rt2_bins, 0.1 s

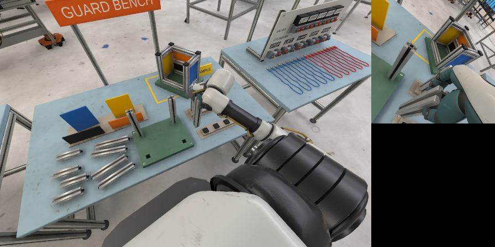R 411 -371 244, 0 0 -100, 98 -17 1, 24, tips 15 25 124, 24 64 125, 7 64 126, -10 42 56, -22 42 51. Base. Head -35 55. Camera 49 -48 766, 47 -33 -82, -57 -82 0

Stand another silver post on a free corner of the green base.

0 124 143 129 128 128 128 231 128 128 128 128 128 128 128 128 128 128 128 128 128 128 128 128 128 128 128 128
